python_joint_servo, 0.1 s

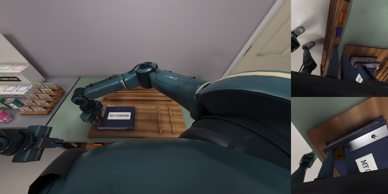R joints 74 6 -99 69 78 -75 26, 482 15 82, 0 0 -100, 65 -76 0, 24. L joints 101 52 -125 117 80 -47 -60, 421 186 152, 17 -23 -96, 79 -55 27, 7. Torso joints 484. Base. Head -35 49. Camera 93 -45 609, 54 -38 -75, -58 -81 0
right.servo_j([1.293, 0.103, -1.721, 1.213, 1.364, -1.315, 0.451])
right.gripper.move(0.024)
left.servo_j([1.769, 0.914, -2.187, 2.041, 1.404, -0.827, -1.047])
left.gripper.move(0.007)
torso.move(0.484)
base.move(0.000, 0.000, 0.000)
head.move(-0.619, 0.852)

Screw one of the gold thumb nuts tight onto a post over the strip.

right.servo_j([1.268, 0.107, -1.686, 1.212, 1.333, -1.337, 0.940])
right.gripper.move(0.018)
left.servo_j([1.768, 0.914, -2.187, 2.041, 1.402, -0.827, -1.046])
left.gripper.move(0.009)
